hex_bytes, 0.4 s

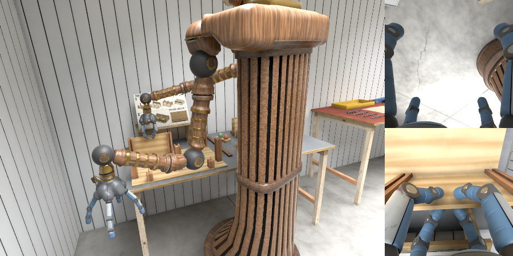R -351 508 1502, -2 100 1, -86 -2 51, 34, tips 0 -27 179, 26 0 178, 0 27 179, -26 0 178. L -370 605 761, 0 100 0, -20 0 98, 195, tips 0 110 179, 110 0 179, 0 -110 179, -110 0 179. Base. Camera 683, -2 30 96, 100 7 0

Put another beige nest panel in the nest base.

7B97B8623800800800D45800800800800800800800800800800800800800800800800800800000800800800800800800800800800800800800800800800
